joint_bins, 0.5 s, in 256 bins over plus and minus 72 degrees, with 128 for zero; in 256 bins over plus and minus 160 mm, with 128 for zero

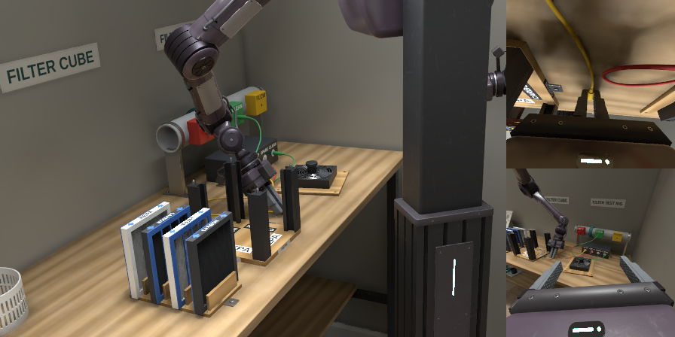R joints 12 79 -80 101 25 54 -145, 324 -209 1045, 33 94 -7, 93 -32 17, 110. L joints 7 53 -49 76 -66 1 -38, 216 273 817, -34 -47 -82, 81 -59 0, 11. Torso joints 931. Base. Camera -1189 544 1425, 93 -14 -33, -18 -98 -8

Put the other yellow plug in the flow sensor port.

128 128 128 128 128 128 128 255 125 135 134 141 127 129 139 0 128 128 128 128
